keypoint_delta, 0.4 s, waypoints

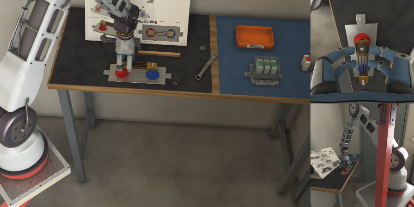R -75 1188 1126, 0 100 0, 8 0 100, 28, tips 18 -22 131, 18 22 131, -18 21 130, -18 -21 130. Base. Camera 2095, 2 78 62, 100 -3 0

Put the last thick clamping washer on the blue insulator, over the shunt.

R546482514471499507529499493t500498500i500502500m500503500r500498500 B500500500
